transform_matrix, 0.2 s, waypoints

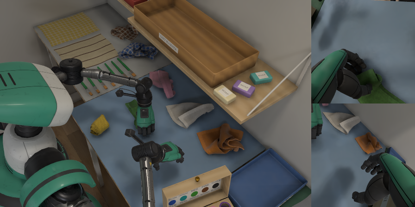R 441 -208 129, 1 0 -100, 99 11 1, 60, tips 15 9 124, 21 84 125, 4 84 125, -13 85 121, -27 87 109. L 502 49 24, 17 28 -95, 50 80 32, 41, tips 15 -20 124, 21 -75 125, 4 -75 125, -13 -74 122, -28 -75 109. Base. Camera 79 -652 1092, 38 54 -75, 82 -57 1
right matrix: -0.113 0.994 0.006 0.441 0.994 0.113 -0.001 -0.208 -0.002 0.006 -1.000 0.129; gripper: 0.060; thumb: 0.015 0.009 0.124; index: 0.021 0.084 0.125; middle: 0.004 0.084 0.125; ring: -0.013 0.085 0.121; little: -0.027 0.087 0.109
left matrix: -0.850 0.499 0.168 0.502 0.526 0.804 0.275 0.049 0.002 0.323 -0.947 0.024; gripper: 0.041; thumb: 0.015 -0.020 0.124; index: 0.021 -0.075 0.125; middle: 0.004 -0.075 0.125; ring: -0.013 -0.074 0.122; little: -0.028 -0.075 0.109
base: 0.000 0.000 0.000

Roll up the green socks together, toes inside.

right matrix: -0.119 0.993 0.006 0.441 0.993 0.119 -0.003 -0.208 -0.003 0.006 -1.000 0.129; middle: 0.004 0.085 0.125
left matrix: -0.850 0.485 0.203 0.504 0.526 0.784 0.329 0.053 0.001 0.386 -0.922 0.023; gripper: 0.031; thumb: 0.015 -0.027 0.123; index: 0.021 -0.070 0.125; middle: 0.004 -0.072 0.125; ring: -0.013 -0.067 0.122; little: -0.028 -0.070 0.109
